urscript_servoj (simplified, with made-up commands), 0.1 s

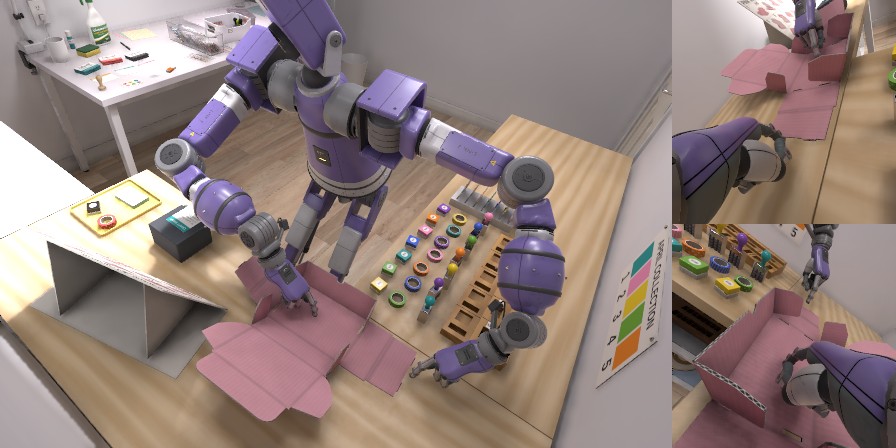R joints 88 11 -93 97 60 -53 3, 365 153 15, -1 -7 -100, 7 100 -7, 0, tips 33 78 94, 29 110 121, 5 40 64, -10 38 59. L joints 99 95 -113 75 152 -49 -102, 321 543 23, 0 0 -100, -70 71 0, 0, tips 33 -78 94, 29 -110 121, 6 -40 64, -10 -38 58. Torso joints 419. Base. Camera 817 503 838, -63 -35 -69, -56 83 9
right: servoj([1.5401, 0.1867, -1.6155, 1.6976, 1.0399, -0.9318, 0.0451])
right: rq_move(255)
right: set_thumb([0.033, 0.078, 0.094])
right: set_index([0.029, 0.110, 0.121])
right: set_middle([0.005, 0.040, 0.064])
right: set_ring([-0.010, 0.038, 0.059])
left: servoj([1.7298, 1.6589, -1.9679, 1.3171, 2.6598, -0.8537, -1.7838])
left: rq_move(255)
left: set_thumb([0.033, -0.078, 0.094])
left: set_index([0.029, -0.110, 0.121])
left: set_middle([0.006, -0.040, 0.064])
left: set_ring([-0.010, -0.038, 0.058])
set_torso([0.419])
set_base([0.000, 0.000, 0.0000])

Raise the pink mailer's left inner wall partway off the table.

right: servoj([1.5431, 0.1606, -1.6334, 1.6679, 1.0328, -0.9655, 0.0572])
right: set_index([0.028, 0.108, 0.122])
left: servoj([1.7266, 1.6347, -1.9681, 1.2914, 2.6505, -0.8692, -1.8153])
left: set_thumb([0.033, -0.078, 0.095])
left: set_index([0.029, -0.111, 0.121])
left: set_middle([0.006, -0.040, 0.065])
set_base([0.000, 0.000, 0.0001])
